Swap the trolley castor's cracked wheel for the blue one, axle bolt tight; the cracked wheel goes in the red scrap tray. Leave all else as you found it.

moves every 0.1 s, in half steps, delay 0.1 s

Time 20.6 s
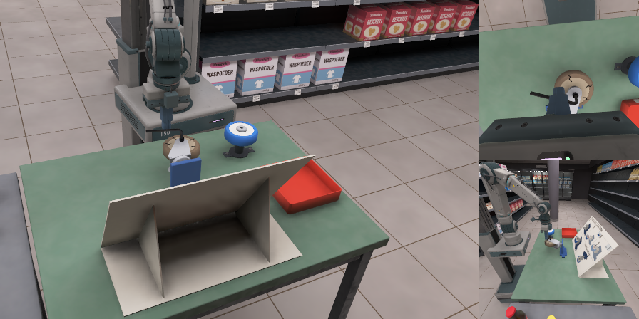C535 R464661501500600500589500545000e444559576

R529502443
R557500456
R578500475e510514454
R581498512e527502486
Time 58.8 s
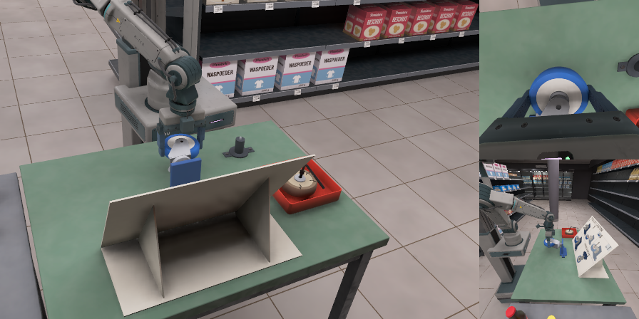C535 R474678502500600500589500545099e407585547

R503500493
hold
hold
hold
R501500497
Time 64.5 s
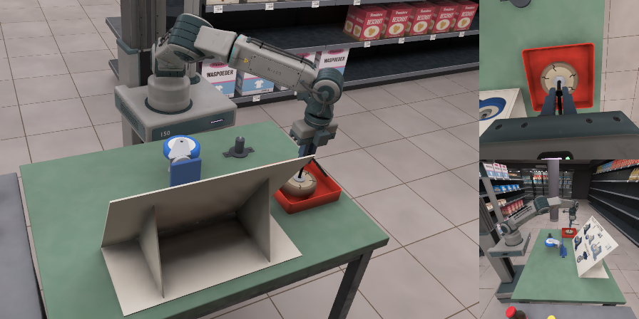C535 R556667490497600506590500544012e476603516

R418432508
R402442509499500498500
R399450509
R394464512498500501500
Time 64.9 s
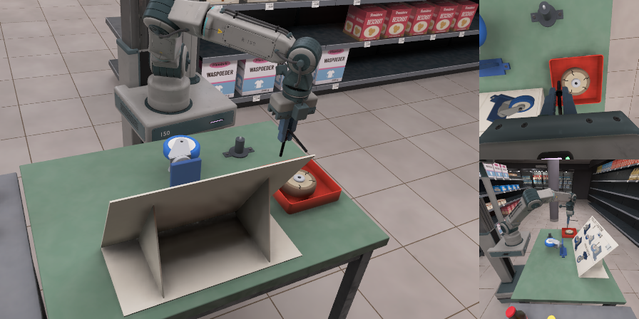C535 R539653492498600504590499544012e461591522

R390478513
R387490512499500498500
R386498511
R385502514499500498500
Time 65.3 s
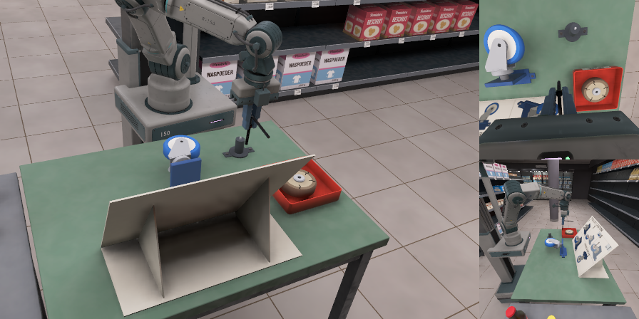C535 R515649494499600503590500544012e440582532

R388504514
R389508511497500499500
R390510510e418500554
R403510511
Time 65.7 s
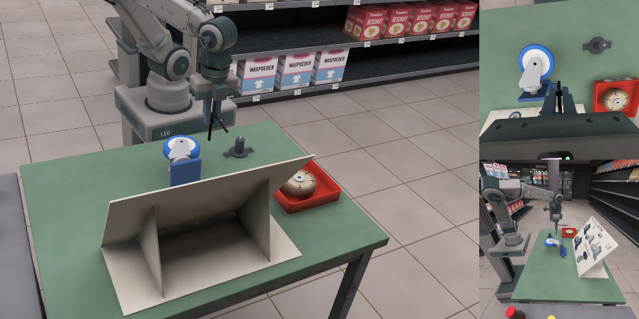C535 R490650497500600500589500545012e421578545

R424510509500500500500
R456506506
R482502503
R496500498
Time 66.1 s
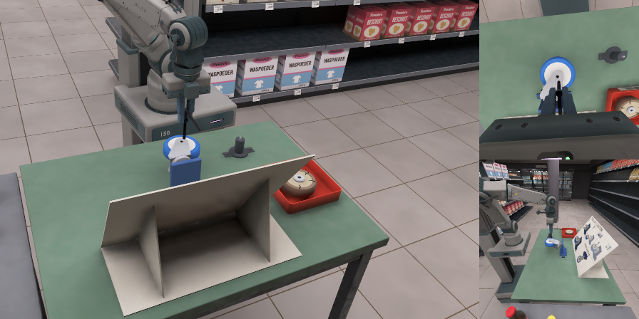C535 R476651499500600500590500545012e409579554

hold
hold
R500500500
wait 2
R498502501
R498504504
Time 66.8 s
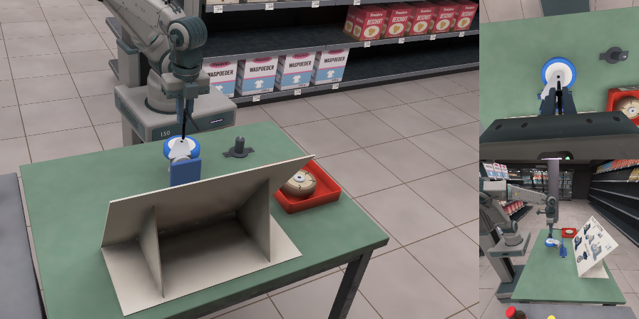C535 R476652499500600500589500545012e409579554

R497506507501500497500
R497508507
R495508506502500499500
R496508505
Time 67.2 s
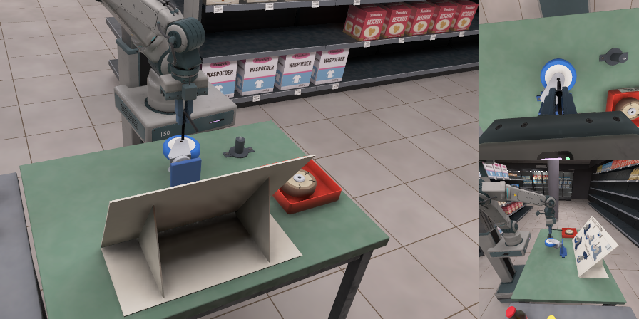C535 R475653500501600501589499545012e408579555

R498508504
R498510501
R500510500
R500510500
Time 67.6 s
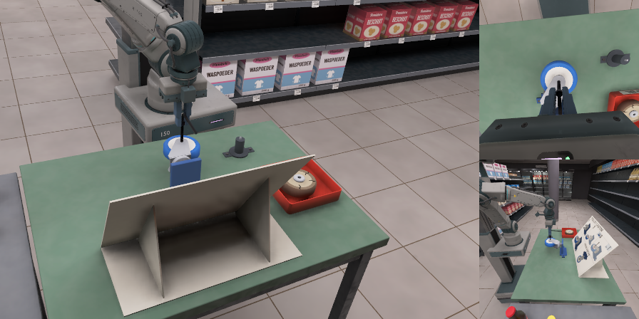C535 R474655500501600501589499545012e407580555

R500510500
R500510500
R500510500
R500510500
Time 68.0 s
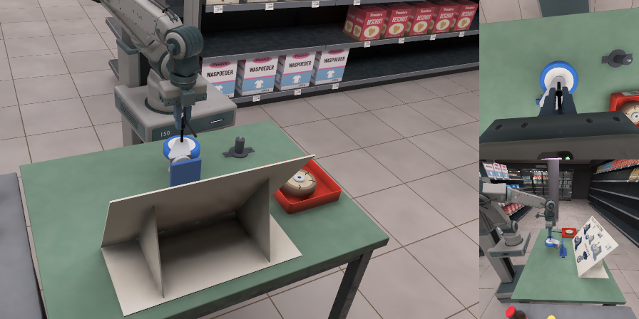C535 R474657500501600501589499545012e407580554

R500510500
R500510500
R500510500
R501510502
